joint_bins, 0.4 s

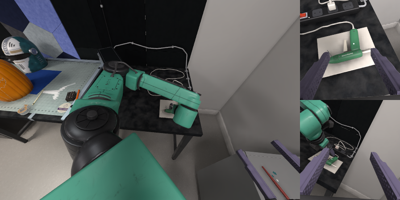R joints -20 24 11 134 -84 56 -74, 376 -55 1107, 50 86 -7, 84 -46 29, 80. L joints 73 60 -87 124 -150 94 101, 458 238 927, 59 42 -68, 58 -82 0, 80. Torso joints 780. Camera 101 60 1409, 41 50 -76, 78 -63 0

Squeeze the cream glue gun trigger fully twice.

done
